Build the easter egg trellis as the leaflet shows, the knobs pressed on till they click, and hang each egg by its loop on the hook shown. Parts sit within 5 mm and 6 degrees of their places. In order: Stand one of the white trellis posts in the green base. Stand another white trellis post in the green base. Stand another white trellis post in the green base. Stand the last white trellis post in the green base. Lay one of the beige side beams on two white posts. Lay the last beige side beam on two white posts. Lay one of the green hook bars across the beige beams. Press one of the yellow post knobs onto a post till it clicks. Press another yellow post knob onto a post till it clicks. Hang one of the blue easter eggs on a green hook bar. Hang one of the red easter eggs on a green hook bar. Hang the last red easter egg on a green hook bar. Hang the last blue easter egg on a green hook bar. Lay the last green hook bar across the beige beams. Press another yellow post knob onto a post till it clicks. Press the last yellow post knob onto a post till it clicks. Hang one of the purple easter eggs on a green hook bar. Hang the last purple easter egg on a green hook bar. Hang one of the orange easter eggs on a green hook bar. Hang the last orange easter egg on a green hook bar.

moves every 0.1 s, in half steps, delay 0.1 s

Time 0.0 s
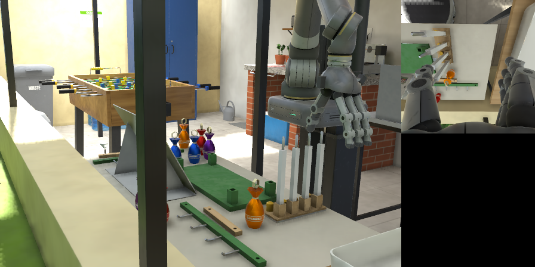C513 R591565538500600500545500411152t500408676i530590678m500590678r470590678e592452627

hold
R500496500
R500486500e500488500
R500474500e500472500
R500464500e500462500
R499456503e501458502
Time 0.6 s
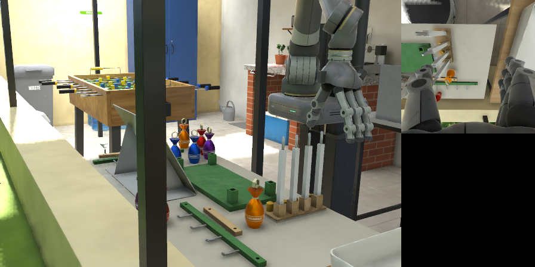C513 R591560538500600500545500411152t500408676i530590678m500590678r470590678e592449627

R500448500e500456504
R500452500e499458503
R500460500e500460500
R500462500e500460500
R501460502e500460500
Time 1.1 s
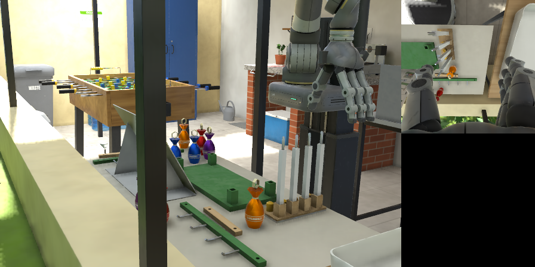C513 R591548538500600500545500411152t500408676i530590678m500590678r470590678e592438627

R499458503e500460500
R498458501e500460500
R500462500e500460500
R500460500e500460500
R500462500e500460500
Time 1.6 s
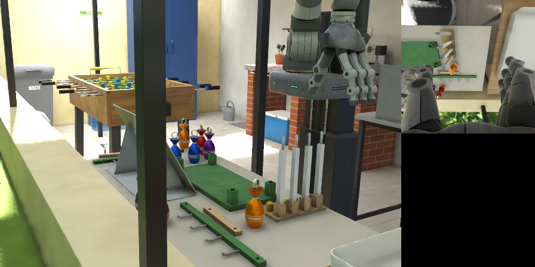C513 R591536538500600500545500411152t500408676i530590678m500590678r470590678e592427627

R500462500e500460500
R500462500e500460500
R500462500e499460498
R500472500e500462496
R500484500e500476496
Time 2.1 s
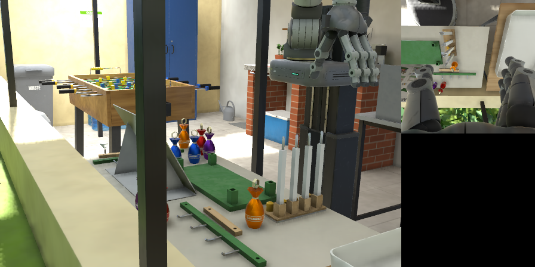C513 R591526538500600500545500411152t500408676i530590678m500590678r470590678e592415627

R500496500
hold
hold
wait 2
Ri500502499r500502499
Ri500510495r500510495
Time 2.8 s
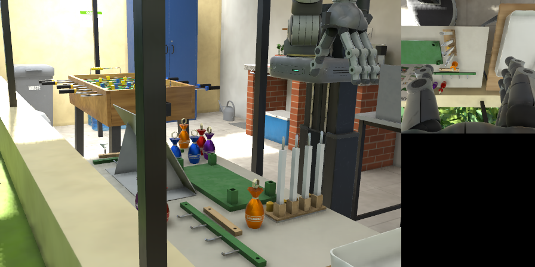C513 R591525538500600500545500411152t500408676i530590678m500590678r470590678e592412626

Ri500520490r500520490
Ri500523487r500523487
Ri500524484r500524484
hold
Ri500509492r500509492
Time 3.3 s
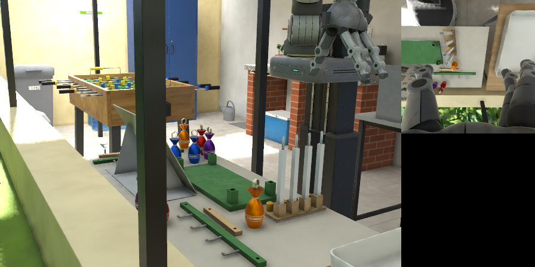C513 R591525538500600500545500411152t500407676i530621660m500590678r470621660e592412626

hold
hold
R497500504t500508500m500493500
R495502507t500512500m500488500
R492504511t500511500m500489500
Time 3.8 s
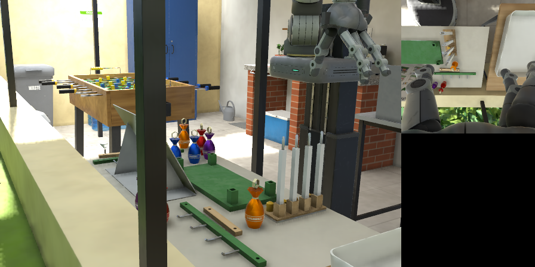C513 R590525538500600500545500411150t500412677i530624657m500585679r470624657e592412627

R491504512t500509499m500490499
R489506513t500507499m500489499
R485508515t500507500m500489500
R485512518t500507500m500488500
R486514519t500507500m500488500
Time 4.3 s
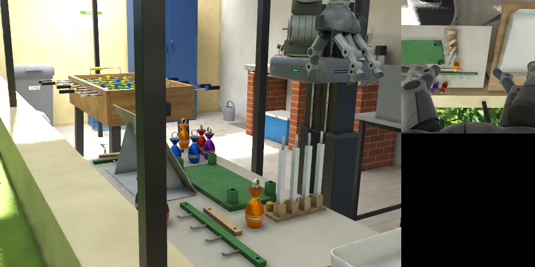C513 R587527542500600500545500411119t500425676i530624657m500567678r470624657e591411629

R485518518499498498500t500508500m500488500
R483520519t500508499m500488500
R481520520498498501500t500508499m500488500
R484520520t500509500m500488500
R486520519t500509500m500488500
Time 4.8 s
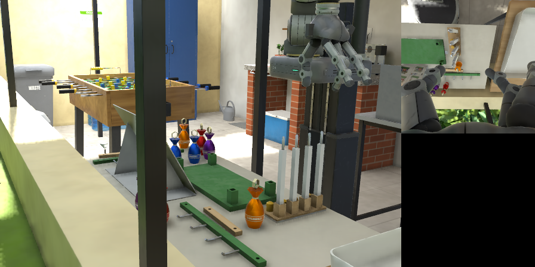C513 R583532547500600499546499411089t500436676i530624657m500549678r470624657e589410631

R486522519499500498500t500510500m500488500
R485524518499498498500t500510500m500488500
R486524517t500510500m500490500
R486524517t500512500m500495500
R488526516498498501500t500512500m500497500
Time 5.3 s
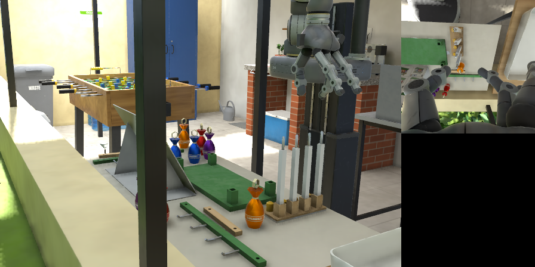C513 R579539552501600499547498412058t500450676i530624657m500532678r470624657e587410631

R488526516t500512500
R488526516t500512500
R489528513499500498500t500502499i500500501m500495499r500500501
R489528513t500509497i500498503m500483495r500498503
R489528513497498499500t500502500i500500501m500499500r500500501
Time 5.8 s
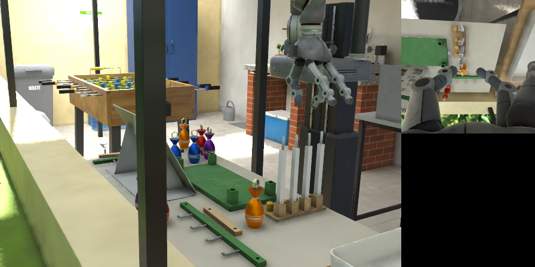C513 R575547556502600498548497412041t500463676i530625656m500528677r470625656e585411630

R491528512t500509499i500498502m500492498r500498502
R492528511t500502501i500501499m500509502r500501499
R492528511500498500500t500501501m500507502
R492528511m500508502
R493524508
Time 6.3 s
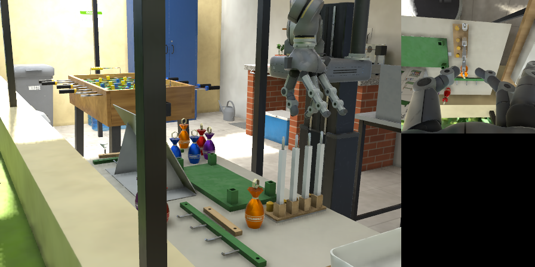C513 R573555559502600497549496413035t500469675i530624658m500527678r470624658e583413628

R494522506
R496520505
R496518505
R497516504497500499500i500502498r500502498
R499514503
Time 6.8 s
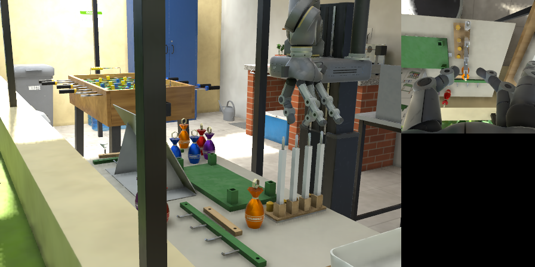C513 R572561560502600496549496413037t500468676i530623658m500529678r470623658e581415625

R499510503
R500508500
R500506500
hold
hold
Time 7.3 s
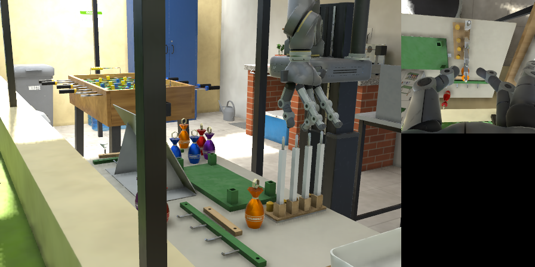C513 R571563561502600496549495413037t500468676i530623659m500529678r470623659e580416623

hold
R500522500
R500546500
R500562500
R500568500
R500572500
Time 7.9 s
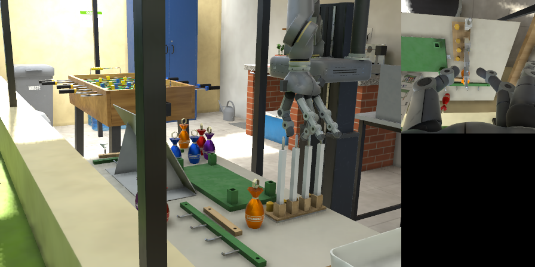C513 R571572560502600496549495413037t500468676i530623659m500529678r470623659e578421617

R500568500
R501556502
R501540502
R501520502
hold
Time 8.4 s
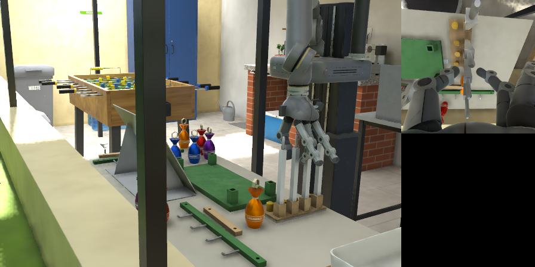C513 R572589561502600496549495413037t500468676i530623659m500529678r470623659e575431607

R498500501
hold
hold
hold
Rt500508500i500502498m500492500r500502498
Rt500512500m500488500
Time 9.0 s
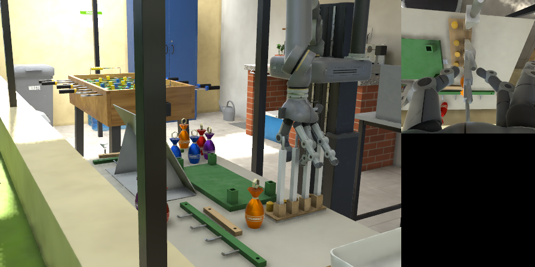C513 R571590561502600496549495413037t500468676i530623659m500529678r470623659e575432606

Rt500512500m500488500
Rt500502500m500498500
Rt500505499i500501499m500493498r500501499
Rt500504500i500503497m500496500r500503497
Rt500505500i500503497r500503497
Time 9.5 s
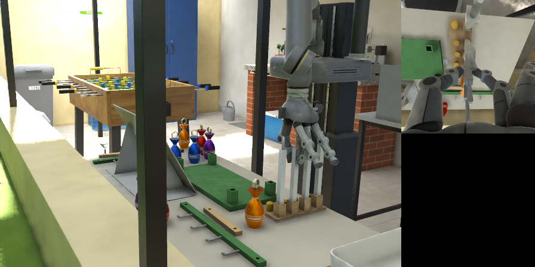C513 R571589561502600496549495413016t500479676i530622660m500518678r470622660e575432606

Rt500502499i500503497m500496499r500503497
Rt500507497i500499500m500488495r500499500
Rt500511495i500496503m500480491r500496503
R500488500t500512495i500494505m500481491r500494505
R500466500t500513495i500495504m500480491r500495504
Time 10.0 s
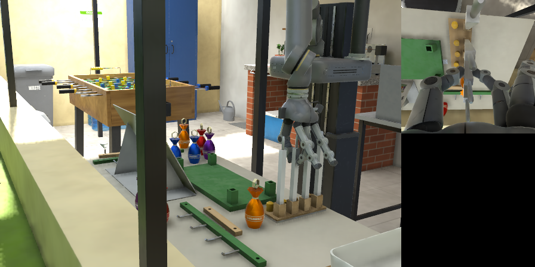C513 R571590561502600496549495413011t500481676i530616664m500515678r470616664e575432606

R501448502i500496503r500496503e515466531
R499436503i500496502r500496502
R489428508i500497502r500497502
R468422517
R445426528i500495503r500495503
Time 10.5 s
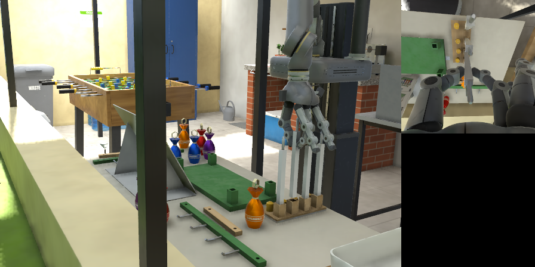C513 R570575561502600495549495413010t500481675i530608670m500515677r470608670e577422616

R428438535i500496502r500496502
R414454534
R404474528i500497502r500497502
R398496522i500495503r500495503
R400516521
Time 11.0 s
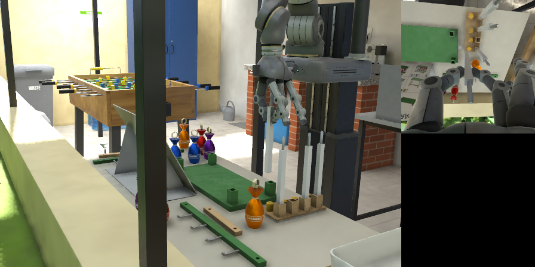C513 R550560569502600495549494413010t500481675i530604672m500515677r470604672e571414631

R409534518i500499500r500499500
R426552515i500499500r500499500
R449554512
R474544507501500502500i500497501r500497501
R492528502
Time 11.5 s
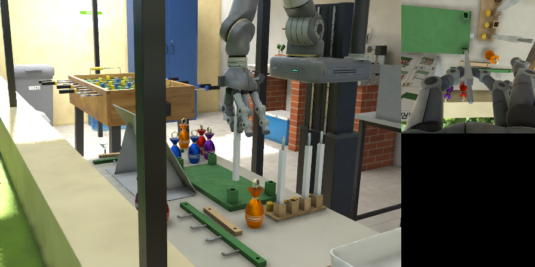C513 R528570574503600496549495413010t500481675i530600674m500515677r470600674e556422628

R500512500i500496501r500496501
hold
hold
hold
R502504499
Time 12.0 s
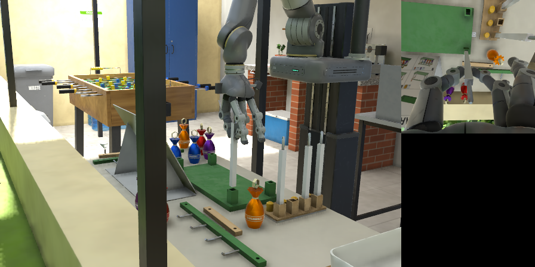C513 R527574574502600496549496413010t500481675i530595676m500515677r470595676e555425626

R502510499
R500516500
R500522500
R500534500
R498544501
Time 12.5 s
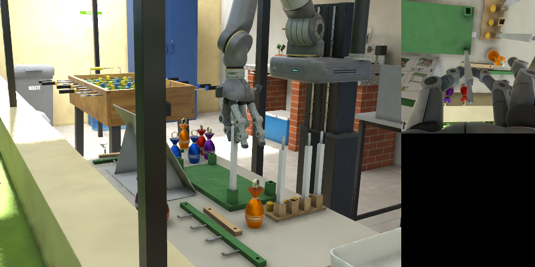C513 R527578574502600496549496413010t500481675i530595676m500515677r470595676e553427624

R499548503497500499500
R499542503
R499522503
R501506502
hold
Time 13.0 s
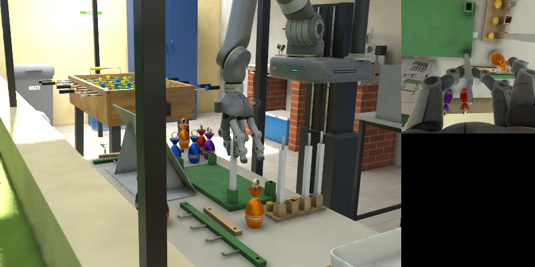C513 R526588575503600495549495413010t500482675i530595676m500515677r470595676e549433620

hold
Rt500509497m500485494
Rt500503499m500495498
Rt500499500m500501500
Rt500498500m500502500
Rt500496500m500503500
hold
Ri500502499m500502500r500502499
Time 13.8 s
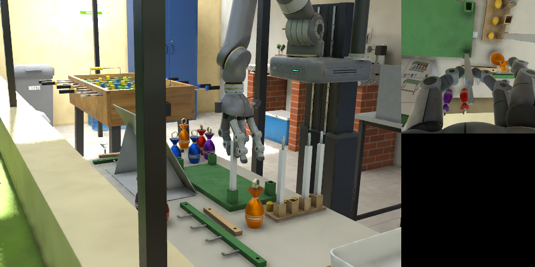C513 R527589575503600495549494413015t500479676i530595676m500518678r470595676e548433620

Ri500513493m500502500r500513493
Rt500499500i500520489m500502500r500520489
Ri500518490r500518490
Ri500513491r500513491
Ri500510492r500510492
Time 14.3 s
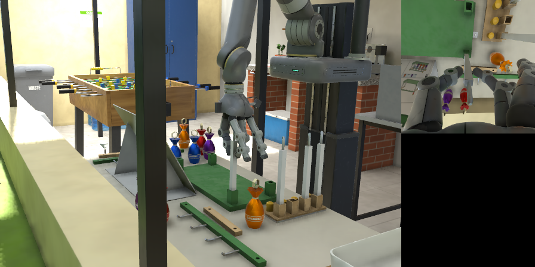C513 R527589575503600495549494413020t500477676i530613666m500521678r470613666e549433620

Ri500508493r500508493
R500496500t500495500m500505500
R500476500t500492500m500508500e515484506
R500454500
R500440500
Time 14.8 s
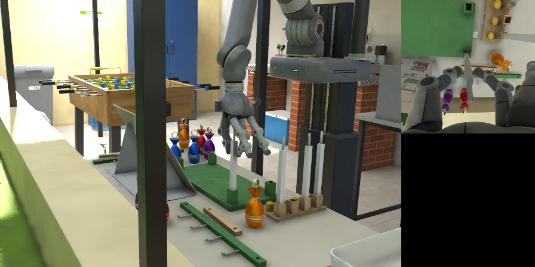C513 R527586575503600495549494413028t500473676i530624657m500525678r470624657e550432621

R498432501i500501500r500501500
R500422500
R506412499
R520406498
R535404497
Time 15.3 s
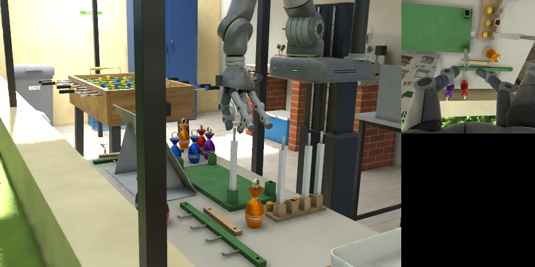C513 R527566574502600495549494413037t500469676i530625657m500529678r470625657e558420631

R557416492
R577434487
R593460486
R601484485
R606504485503498501500
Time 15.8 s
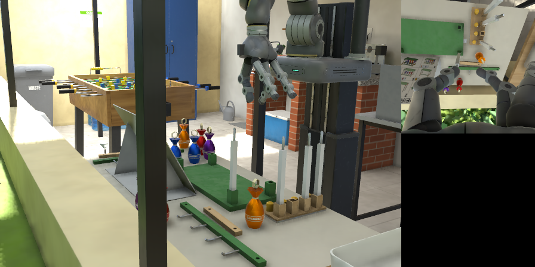C513 R545546572502600494549494413037t500469676i530625657m500529678r470625657e574409641

R606516485
R603526484
R597536486
R582550487
R561560491
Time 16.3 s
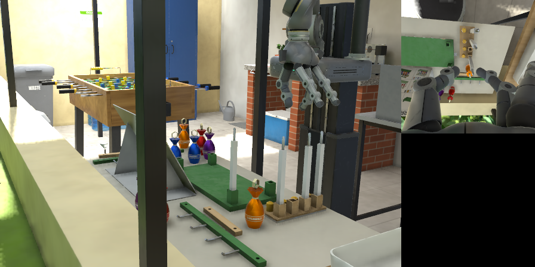C513 R573551568501600496550496413037t500469676i530625657m500529678r470625657e582409636

R536556494
R512540498e501518468
R503520501499500498500e501510486
Re501502497
hold
